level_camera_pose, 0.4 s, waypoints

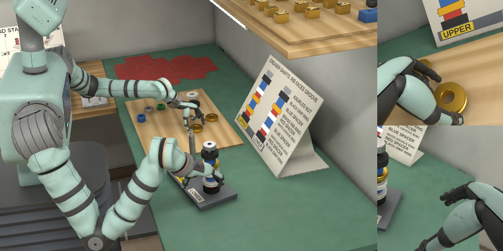R -12 798 1094, -5 94 34, 99 0 14, 81, tips 13 -10 103, 18 89 104, 3 90 105. L -27 934 1670, 22 93 -30, -80 0 -60, 40, tips 12 -4 104, 12 -76 106, 6 -37 62. Base. Camera 1765, -3 49 87, 100 6 0
R497700523495594534599500514081t500500500i500500500m500500500 L493734667522593470420500440040t500500500i500500500m500500500 B500500500

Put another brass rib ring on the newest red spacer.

L493735667523593470420500440033t500495500i500504500m500500499
